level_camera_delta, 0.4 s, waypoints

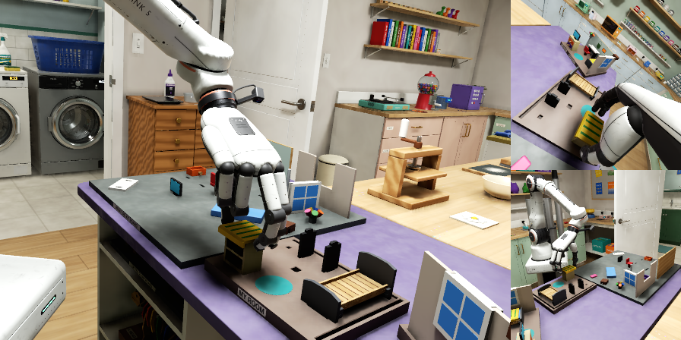R 12 281 680, 0 100 -1, 61 0 -79, 84, tips 21 14 176, 34 119 178, 9 119 178, -14 58 89, -31 56 80. Base. Camera 378, 2 26 96, 100 -10 0

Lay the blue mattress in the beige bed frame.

R499464527500510500489t501506500i500495500m500495500r500499505l501499504 B500500500
